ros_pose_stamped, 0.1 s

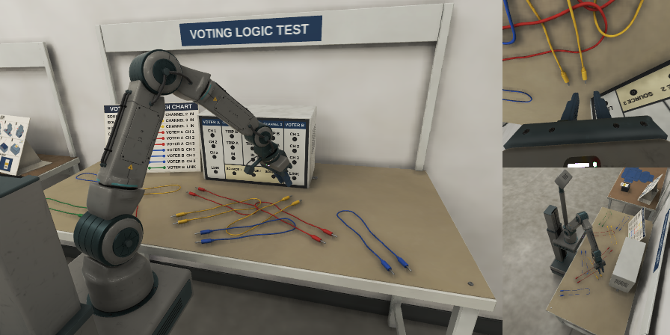R 561 -304 75, 40 -29 -87, 60 80 1, 27. Base. Camera -413 -493 544, 88 28 -39, 29 -96 -4
pose: {position: {x: 0.5607, y: -0.3038, z: 0.0750}, orientation: {x: 0.304, y: 0.917, z: -0.078, w: 0.246}}
gripper: {position: 0.0274}
base: {forward: 0.0000, left: 0.0000, turn_left: 0.000}

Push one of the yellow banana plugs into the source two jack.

pose: {position: {x: 0.5617, y: -0.3043, z: 0.0737}, orientation: {x: 0.304, y: 0.917, z: -0.078, w: 0.247}}
base: {forward: 0.0001, left: 0.0000, turn_left: 0.000}
